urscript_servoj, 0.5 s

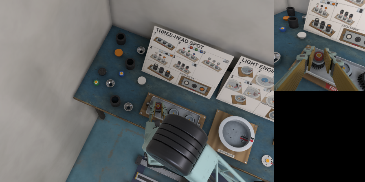R joints 9 44 140 -120 57 4, 606 -346 84, 25 -78 -57, -95 -31 0, 31. Torso joints 89. Base. Camera 571 40 1412, 12 -30 -95, -92 -40 1
servoj([0.1633, 0.7739, 2.4385, -2.0865, 0.9980, 0.0754])
rq_move(210)
set_torso([0.089])
set_base([0.000, 0.000, 0.0000])

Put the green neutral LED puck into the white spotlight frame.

servoj([0.1614, 0.7605, 2.4363, -2.0766, 0.9896, 0.0591])
rq_move(189)
set_base([0.000, 0.000, 0.0001])
